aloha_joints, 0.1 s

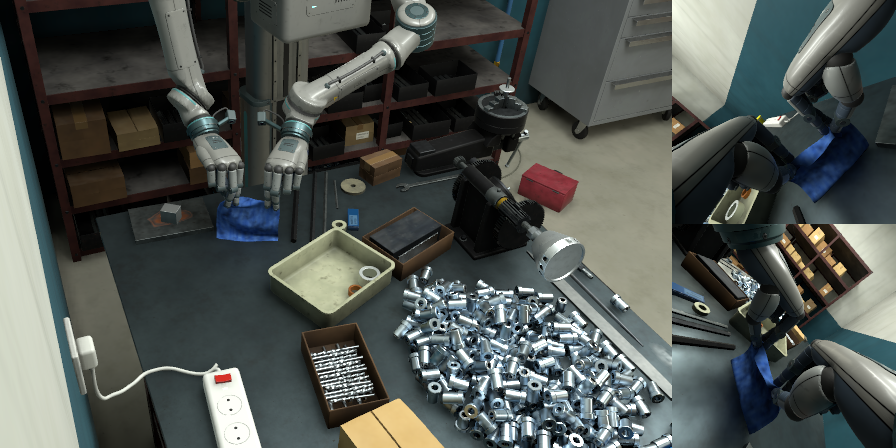R joints 156 46 -42 128 -63 51 -32, 413 -434 89, 32 -14 -94, 95 9 31, 0, tips 18 42 121, 23 56 122, 7 50 124, -8 28 64, -17 31 56. L joints 72 -17 76 67 7 46 -117, 465 -365 90, 25 -29 -93, -62 69 -38, 0, tips 16 -43 122, 23 -57 122, 6 -52 124, -8 -29 64, -17 -31 57. Torso joints 832. Camera 1434 -964 932, -62 49 -62, 58 81 6
[1.261, -0.301, 1.323, 1.165, 0.120, 0.800, -2.045, 0.00, 0.016, -0.043, 0.122, 0.023, -0.057, 0.122, 0.006, -0.052, 0.124, -0.008, -0.029, 0.064, -0.017, -0.031, 0.057, 2.719, 0.805, -0.728, 2.226, -1.096, 0.898, -0.562, 0.00, 0.018, 0.042, 0.121, 0.023, 0.056, 0.122, 0.007, 0.050, 0.124, -0.008, 0.028, 0.064, -0.017, 0.031, 0.056, 0.832]

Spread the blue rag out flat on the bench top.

[1.273, -0.288, 1.301, 1.197, 0.264, 0.833, -2.120, 0.00, 0.017, -0.054, 0.118, 0.022, -0.055, 0.122, 0.005, -0.044, 0.120, -0.008, -0.029, 0.063, -0.016, -0.031, 0.058, 2.666, 0.796, -0.710, 2.230, -1.102, 0.831, -0.465, 0.00, 0.017, 0.051, 0.118, 0.022, 0.055, 0.121, 0.006, 0.042, 0.120, -0.008, 0.028, 0.063, -0.016, 0.031, 0.057, 0.832]
